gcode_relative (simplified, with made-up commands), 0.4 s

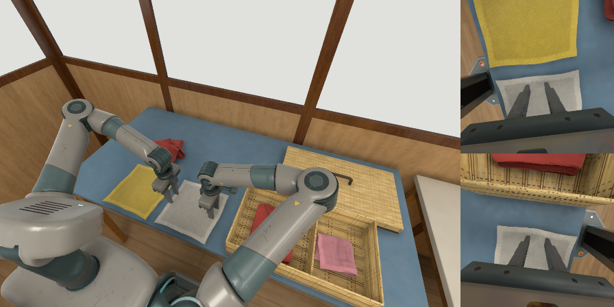R 442 -105 836, 0 0 -100, -100 1 0, 39. L 441 100 829, 0 0 -100, 100 0 0, 38. Base. Camera 59 -334 1658, 64 26 -72, 38 -92 1

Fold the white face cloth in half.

T1 G91 G1 X0.4 Y1.1 Z-4.1 A-0.1 B0.1 C0.4 S39.0
T2 G91 G1 X-0.2 Y-0.6 Z-0.8
